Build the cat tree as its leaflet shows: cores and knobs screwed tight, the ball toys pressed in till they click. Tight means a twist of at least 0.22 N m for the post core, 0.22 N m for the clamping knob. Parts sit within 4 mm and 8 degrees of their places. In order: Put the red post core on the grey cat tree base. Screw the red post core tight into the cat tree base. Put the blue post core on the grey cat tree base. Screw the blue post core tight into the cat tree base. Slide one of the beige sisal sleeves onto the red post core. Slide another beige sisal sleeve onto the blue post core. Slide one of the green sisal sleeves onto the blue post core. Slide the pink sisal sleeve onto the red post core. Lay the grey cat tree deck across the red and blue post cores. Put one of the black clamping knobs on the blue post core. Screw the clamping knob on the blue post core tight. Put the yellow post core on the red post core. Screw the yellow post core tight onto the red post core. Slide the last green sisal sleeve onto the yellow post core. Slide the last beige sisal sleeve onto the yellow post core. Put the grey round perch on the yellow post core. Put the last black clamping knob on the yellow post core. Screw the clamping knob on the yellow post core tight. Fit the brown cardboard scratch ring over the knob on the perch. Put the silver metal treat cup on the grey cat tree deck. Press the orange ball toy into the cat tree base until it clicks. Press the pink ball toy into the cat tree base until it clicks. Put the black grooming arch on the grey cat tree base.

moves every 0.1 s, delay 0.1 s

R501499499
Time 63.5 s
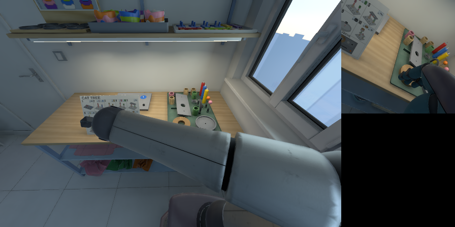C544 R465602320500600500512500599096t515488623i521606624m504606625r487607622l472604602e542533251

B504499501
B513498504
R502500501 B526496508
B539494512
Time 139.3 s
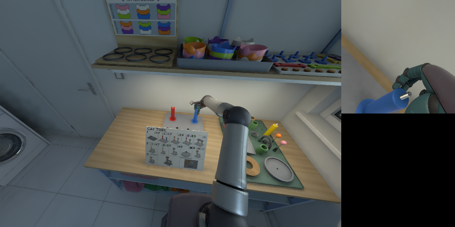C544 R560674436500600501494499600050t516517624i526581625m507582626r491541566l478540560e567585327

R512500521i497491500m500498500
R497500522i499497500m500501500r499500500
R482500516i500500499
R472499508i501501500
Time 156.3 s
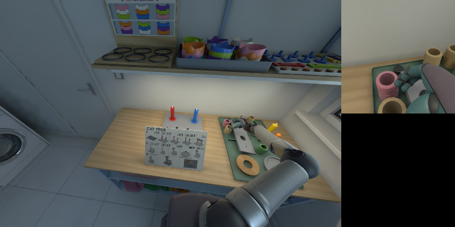C544 R631689408453581535560500580067t514506624i524587625m506588625r490540566l479539560e616608292

hold
R497507501
R496516503
R495526504
R496530503
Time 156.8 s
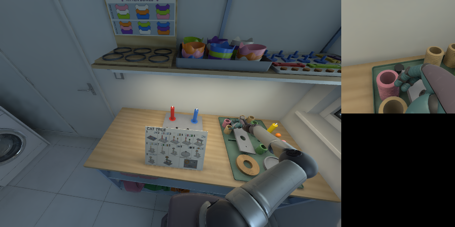C544 R630693409453581535560500580067t514506624i524587625m506588625r490540566l479539560e616611293

R498527501
R499521499
R499513499
R499506499
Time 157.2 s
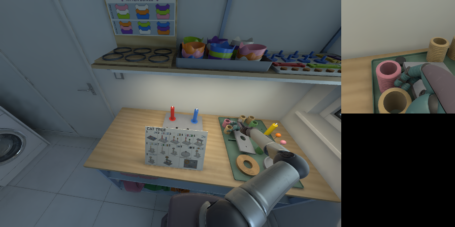C544 R630701409453581535560500580067t514506624i524587625m506588625r490540566l479539560e616617294

hold
Rt501507500i500494500m500494500
Ri500488500m500488500
Rt500507500
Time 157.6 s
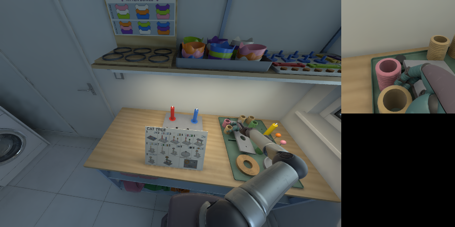C544 R630701409453581535560500580056t515511624i524582625m506582626r490540566l479539560e616618294

Rt500505500i500495500m500495500
Rt500507500m500498499
Rt501520498i499493499m500493498r500501498l500500498
Rt502532493i498486497m500486495r500500497l501500497
Rt503533492i498483497m500484495
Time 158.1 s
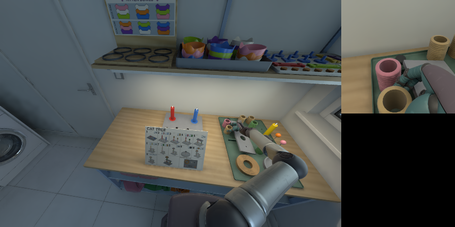C544 R630701409453581535560500580049t515514624i524578625m506578625r490540565l479539559e616618294

Rt503533491i498482496m500482495r500500497l501501497
Rt502529493i499484497m500484496r500500497
Rt501524495i499487498m500488497l500500498
Rt501518497i499491499m500491498r500500497l500500498
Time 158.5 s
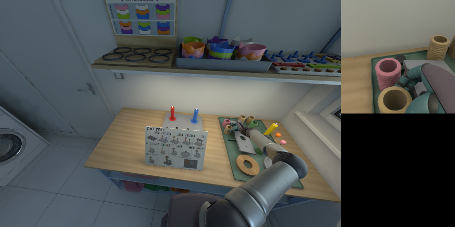C544 R630701409453581535560500580043t515517624i524575625m506575625r491540561l479540555e616618294

Rt500513498i499494499m500494499l500500498
Rt500509499i500496500m500496500r500501497l500501498
Rt500507499i500497500m500497500l500501498
R499497499t500505500i500498500m500498500r499501499
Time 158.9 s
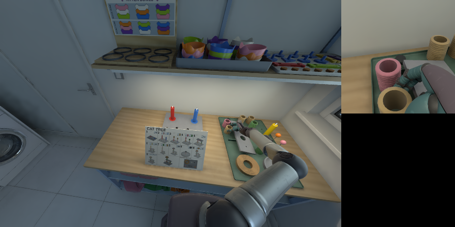C544 R630701409453581535560500580045t515516624i524576625m506576625r491541558l479540553e616618294

R498488499t500504499r499502500l500501500
R495477499t501506499m500496499r499501501l500500501
R483463500500498500500t501510499i500496500m500495499r500501500
R468455500500496500500t501514498i499494499m500493498l500500499
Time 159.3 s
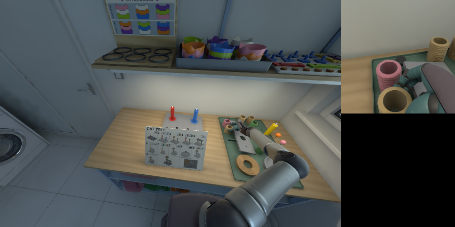C544 R629698409453581536560500580047t515515624i524576626m506577626r490542558l478541553e616613293

R449454501500494500500t501517498i499492499m500492498r500501499
R435458502500493500500t501516498r500501498l500501499
R427462503500492501500t501515498i499493499
R423464503500491501500t501513498i499494499m500493498
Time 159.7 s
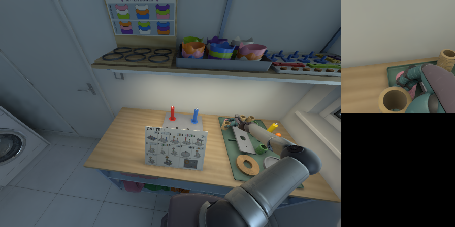C544 R614684410451581533555500583045t515516624i524576626m506576626r490543556l478542551e613598294

R422465503500491501500t501512498m500494498
R422465504500491500500t501511499i500495499
R422465507500491500500m500495499
R423465510500490500500
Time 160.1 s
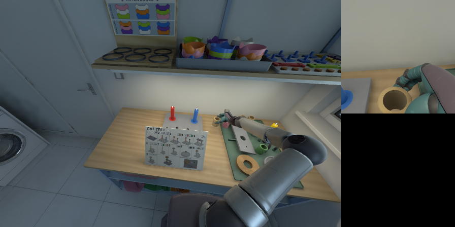C544 R591673412448580528547500588046t515515624i524575625m506576625r490543556l478542551e605585297

R424465514500490501500
R425465517500490501500
R426465522500491501500
R426466525500491500500
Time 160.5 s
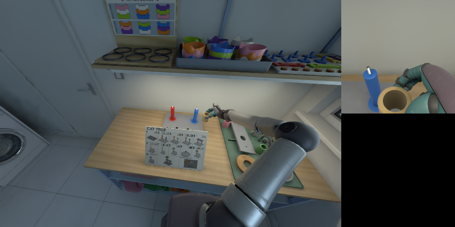C544 R567663416445580522538500593046t515515624i524576625m506576625r490543556l478542551e594576304

R427466529500491500500
R428466532500491500500
R431466536501492500500
R432467538501492500500e456505531
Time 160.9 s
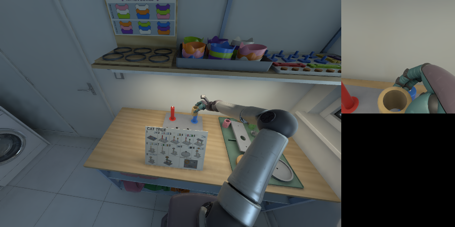C544 R545653425443580517528500596046t515515624i524576625m506576625r490543556l478542551e580572313

R432467539501492501500
R433468539501492501500
R433472540500492501500
R435479538500492500500
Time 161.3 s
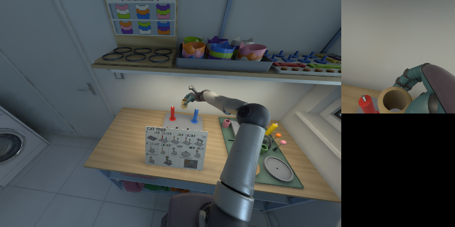C544 R524643438441580512520500598046t515515624i524576625m506576625r490543556l478542551e566576323

R445500532500494500500
R458520523501495500500
R475532514
R488532506
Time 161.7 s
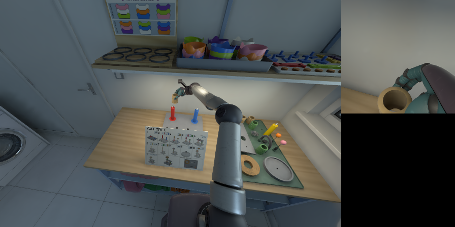C544 R507643448440580507513500599046t515515624i524576625m506576625r490543556l478542551e555587331

R496522502
hold
hold
hold
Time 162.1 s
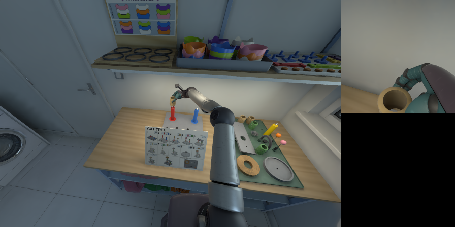C544 R505650449440580507512500599046t515515624i524576625m506576625r490543556l478542551e554591333

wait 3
R502499498
R503499498
hold
R503498498
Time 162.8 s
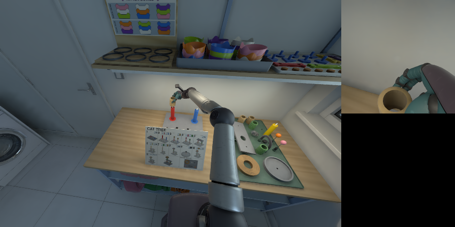C544 R505651449440580508512500599046t515515624i524576625m506576625r490543556l478542551e555591333

hold
hold
hold
R500505499500500499500t502512498m499495499
R499511499501500498500
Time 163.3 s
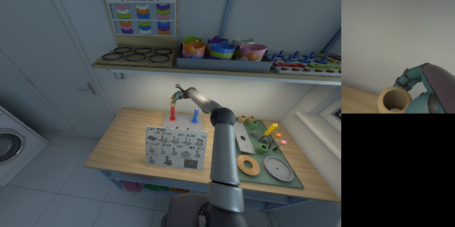C544 R506651449440580508512500599046t515515624i524576625m506576625r490543556l478542551e555591333

R498517499
R499519499t501512498m500494499
R500519499500500499500t500513498i499494499
R501518499
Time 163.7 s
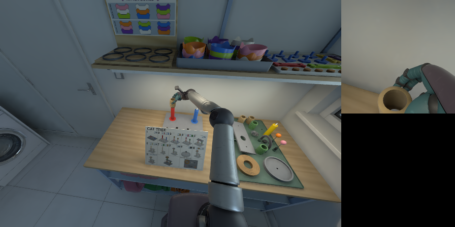C544 R505656449441581508512499599046t516516624i524576625m506576626r490543556l478542551e554593334

R501512499
R501506499
hold
hold
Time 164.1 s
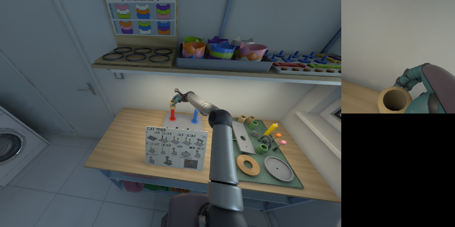C544 R505660449442581508512499599046t516516624i524576625m506576626r490543556l478542551e554595334

hold
R501509498
R501519498
R501533499
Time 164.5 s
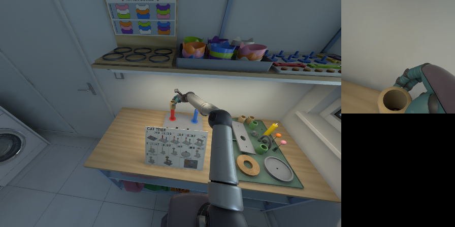C544 R505662449442581508512499599045t516516624i524576625m506576626r490543556l478542551e554596335

R500542499
R500549499
R500553499t499513498
R500556499
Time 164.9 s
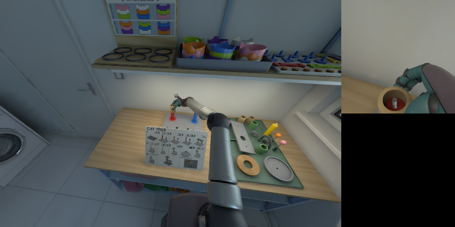C544 R505676449442581508512499599045t517516624i524576625m506576625r490543556l478542551e554605337

R500552499
R501544498t499514498
R501535498t499516498i500493499m500493498
R501525498t500518497m500492498
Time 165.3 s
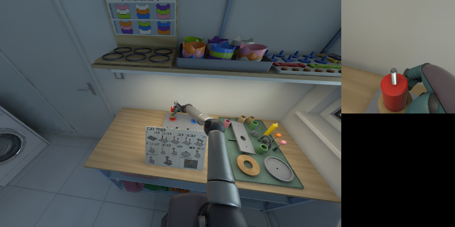C544 R505690449442581507512499599047t515515624i524576625m506577626r490543556l478542551e554614338

R500517499t500514498i499494499m500493498
R500510499t500505500i499498500m500497500
Rt500499500i499501500m500501500
Rt500497500i500503500m500503500
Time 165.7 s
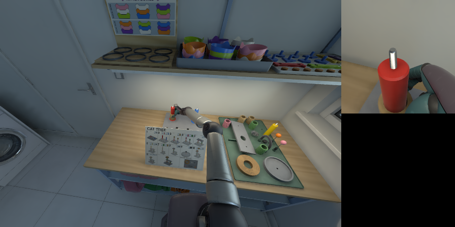C544 R505696449442581508512499599050t515513624i524578625m506578626r490543556l478542551e553620338

Rt500496500i500505500m500505500
Rt500492500i500510500m500510500r500498503l501498502
Rt500495500i500507500m500507500r500497504l500499502
Rt500498500r500498507l501498505
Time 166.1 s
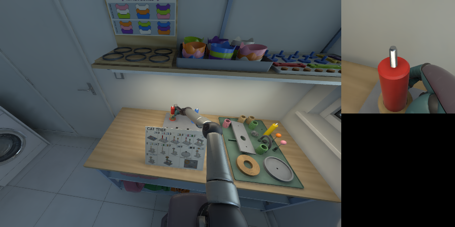C544 R505696449442581508512499599066t515506624i524587625m506587626r490541559l478540553e553620339

Rm501500499l500500504
Rr500499503l500499502
Rr500500502l500500502
Rr500500502
hold
Rr500500502l500500502
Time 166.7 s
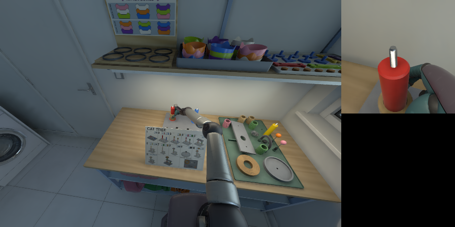C544 R505696449442581508512499599066t515507624i524587625m507587625r490540566l478540559e553620338

Rr500500501
hold
Rl501500501
R501497498
R501489498
R503478499500501500500
R514465499500504500500
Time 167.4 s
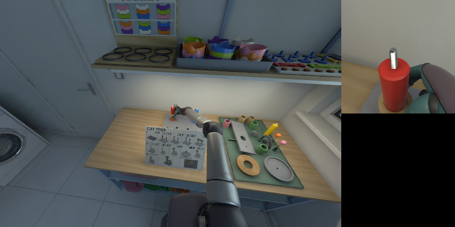C544 R505694449442581508512499599066t515507624i524587625m507587625r490540566l479539560e554618338

R529457500500509500500
R546454501500514500500
R559455502500518500500
R566456502500521501500
